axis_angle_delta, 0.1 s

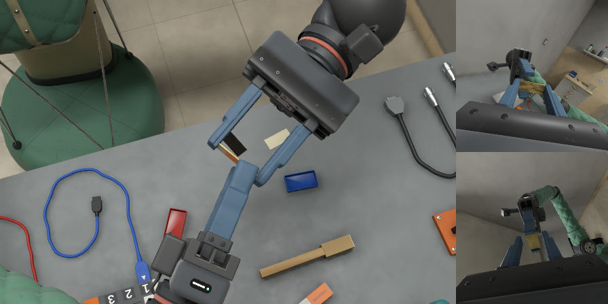R 700 378 379, -81 56 15, -24 -8 -97, 40. L 679 383 384, 63 -77 -10, -74 -63 23, 47. Camera 861 334 856, -37 7 -93, 19 98 0

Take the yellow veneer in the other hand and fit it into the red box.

right position: -0.1 0.0 0.0; rotation: -0.10 0.12 0.99 0.5; gripper: 1.9
left position: 0.0 0.0 0.0; gripper: 4.5
